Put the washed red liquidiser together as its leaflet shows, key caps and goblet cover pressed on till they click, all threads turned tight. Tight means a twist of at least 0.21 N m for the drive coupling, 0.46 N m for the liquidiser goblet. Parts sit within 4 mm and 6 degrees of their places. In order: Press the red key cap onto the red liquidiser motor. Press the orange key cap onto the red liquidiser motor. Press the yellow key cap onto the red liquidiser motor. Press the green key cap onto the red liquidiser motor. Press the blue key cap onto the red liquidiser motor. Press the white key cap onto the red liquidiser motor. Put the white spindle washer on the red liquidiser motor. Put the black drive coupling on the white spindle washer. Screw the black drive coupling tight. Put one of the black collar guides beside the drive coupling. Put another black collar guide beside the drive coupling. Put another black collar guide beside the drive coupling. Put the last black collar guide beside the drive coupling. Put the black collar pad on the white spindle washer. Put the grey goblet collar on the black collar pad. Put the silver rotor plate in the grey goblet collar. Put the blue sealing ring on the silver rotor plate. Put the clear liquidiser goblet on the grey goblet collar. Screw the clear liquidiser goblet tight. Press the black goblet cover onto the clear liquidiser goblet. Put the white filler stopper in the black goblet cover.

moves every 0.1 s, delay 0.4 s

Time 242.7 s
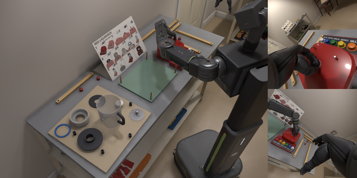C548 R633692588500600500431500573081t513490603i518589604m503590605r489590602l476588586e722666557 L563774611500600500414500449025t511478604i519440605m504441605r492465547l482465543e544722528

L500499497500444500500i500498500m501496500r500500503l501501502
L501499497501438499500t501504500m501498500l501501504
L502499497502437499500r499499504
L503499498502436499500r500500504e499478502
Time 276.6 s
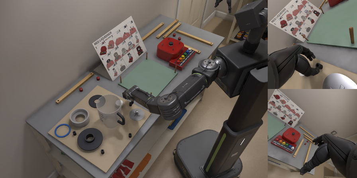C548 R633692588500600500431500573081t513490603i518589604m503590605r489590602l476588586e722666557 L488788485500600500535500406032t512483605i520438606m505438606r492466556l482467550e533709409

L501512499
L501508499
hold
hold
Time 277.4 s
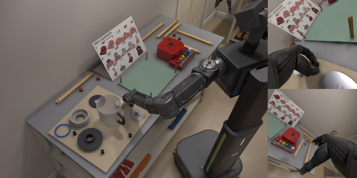C548 R633692588500600500431500573081t513490603i518589604m503590605r489590602l476588586e722666557 L488795484500600500535500406032t512483605i520438606m505438606r492466556l482467551e531711412

Lt500495499i500504499m500502499r500500499l500500499
Lt501491498i499505498m500504498r500500498l500500498
Lt500497500i500504500m500504500r500501500l501500500
Lt500499500i500503500m500503500r500500501
Lt500495498i500505499m500503499r500500499l500500499
Lt501489496i499505498m500503498r500500497l500500498
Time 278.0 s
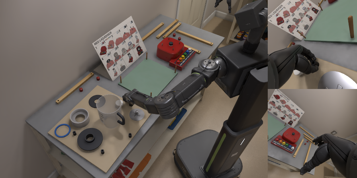C548 R633692588500600500431500573081t513490603i518589604m503590605r489590602l476588586e722666557 L488795484500600500535500406016t512475604i520446605m505445605r492466555l482467550e530711412

L501495499t501491497i499504499m500502499
L501487499t501492498i499505499m500503499r500500498l501500498
L503482503t501494499i499504499r500500498l501500498
L505481509i499505498m500503499r500500498
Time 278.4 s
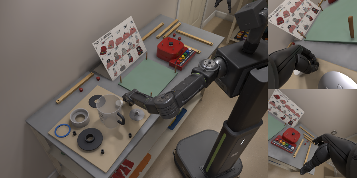C548 R633692588500600500431500573081t513490603i518589604m503590605r489590602l476588586e722666557 L488795484500600500535500406013t512474604i520449605m505448605r492466555l483467550e530711412

L509483522r500500498l500500498
L513483537m500502500r500500498l500500498e488497514
L518483552e482501521
L521481561e478504526
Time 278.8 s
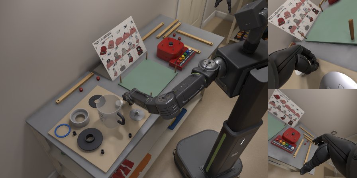C548 R633692588500600500431500573081t513490603i518589604m503590605r489590602l476588586e722666557 L488792484500600500535500406011t513472604i520448606m505448604r492466552l483467547e531710411

L524481566500501500500t501493498m500502499r499499499l500499499e474505534
L525480568t501491498m500503499e473505539
L527480568t501490497i499505499r500499499
L527480568i499506498m500503498r500499499l500499499
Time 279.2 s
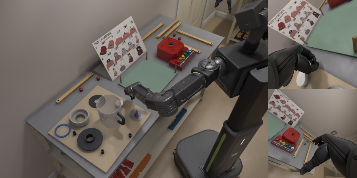C548 R633692588500600500431500573081t513490603i518589604m503590605r489590602l476588586e722666557 L491787494500600500535500406011t513473604i520449605m505448605r492467550l483467545e528708414

L529480567m500504498
L530480567r500499499
L531480566501501501500t501492497i499505498m500503499l500499499
L532481566r500499499
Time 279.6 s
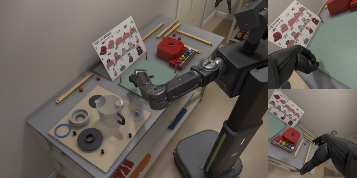C548 R633692588500600500431500573081t513490603i518589604m503590605r489590602l476588586e722666557 L498781516501600499534499406011t513472604i520448605m505448605r492466549l482466544e520710426

L533481565t501491497
L535481565e492494569
L536481564i499506499m500504499e496492570
L537481563e502490569
